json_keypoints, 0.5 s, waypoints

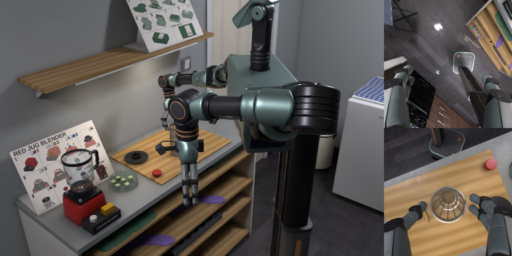R 312 -664 183, -13 28 -95, 90 44 0, 81, tips 0 -50 146, 12 49 147, -12 49 147. L 314 325 506, 0 0 -100, 0 -100 0, 126, tips 0 75 145, 12 -74 147, -12 -74 147. Base. Camera 374 1247 1158, -7 -88 -46, -100 9 -2
{"right": {"points": [328.2, -698.2, 296.5, 266.6, -686.2, 182.4, 357.6, -642.0, 182.8], "thumb": [0.0, -49.7, 145.9], "index": [11.5, 48.8, 146.7], "middle": [-11.5, 48.5, 146.7]}, "left": {"points": [314.5, 324.9, 625.7, 314.2, 252.0, 505.6, 314.2, 398.1, 505.8], "thumb": [0.0, 75.1, 145.5], "index": [11.5, -74.1, 146.5], "middle": [-11.5, -74.1, 146.5]}, "base": [0.0, 0.0, 0.000]}

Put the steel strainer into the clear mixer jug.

{"right": {"points": [328.2, -698.0, 296.5, 271.3, -683.9, 182.4, 352.7, -644.4, 182.6], "thumb": [0.0, -43.7, 145.9], "index": [11.5, 43.8, 146.7], "middle": [-11.5, 43.5, 146.7]}, "left": {"points": [314.0, 324.9, 625.8, 313.8, 252.0, 505.7, 313.8, 398.1, 505.9]}}
